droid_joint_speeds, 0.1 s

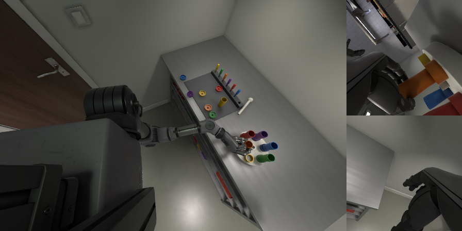R joints -9 120 130 72 -39 61, 486 -386 1226, 0 0 -100, 100 0 0, 96, tips 15 -12 123, 26 105 124, 5 106 125, -16 106 122, -40 102 103. L joints 0 0 105 74 -47 -158, 570 112 977, 99 -14 -2, 14 99 0, 31, tips 15 -23 124, 22 -68 125, 5 -69 125, -12 -42 56, -28 -39 51. Torso joints 767. Base. Head 81 66. Camera 169 59 1617, 6 40 -91, 99 -15 0

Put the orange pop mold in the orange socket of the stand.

[0.00, 0.00, 0.00, 0.00, 0.00, 0.00, 0.00, 0.000, 0.000, 0.000, 0.000, 0.000, 0.000, 0.000, 0.000, 0.000, 0.000, 0.000, 0.000, 0.000, 0.000, 0.000, 0.00, 0.00, -0.09, 0.08, 0.02, -0.12, 0.84, 0.000, 0.000, 0.000, 0.000, 0.000, 0.000, 0.000, 0.000, 0.000, 0.000, 0.000, 0.000, 0.000, 0.000, 0.000, 0.000, 0.000, 0.000, 0.00, 0.00, 0.00]
